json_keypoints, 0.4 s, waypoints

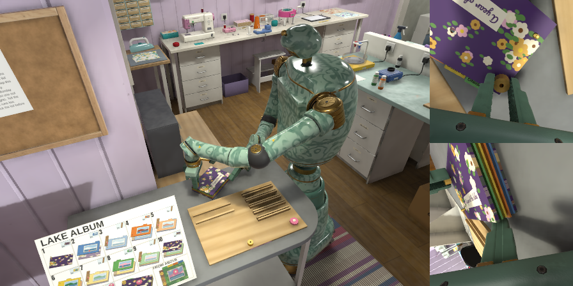R 423 133 20, 69 48 -54, -44 -31 -84, 0. L 590 164 46, 0 0 -100, 33 94 -1, 20. Base. Camera 566 1094 936, -7 -81 -59, -99 13 -7
{"right": {"points": [339.7, 75.7, 85.5, 427.0, 136.4, 28.9, 418.2, 130.1, 12.1]}, "left": {"points": [590.7, 164.2, 165.5, 597.0, 182.5, 45.4, 584.0, 144.8, 45.7]}, "base": [0.0, 0.0, 0.000]}

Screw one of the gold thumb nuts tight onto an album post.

{"right": {"points": [339.8, 75.7, 85.4, 427.0, 136.4, 28.8, 418.2, 130.1, 12.0]}, "left": {"points": [591.4, 163.6, 165.2, 600.3, 166.7, 45.2, 581.2, 160.1, 45.3]}, "base": [0.0, -0.1, 0.001]}
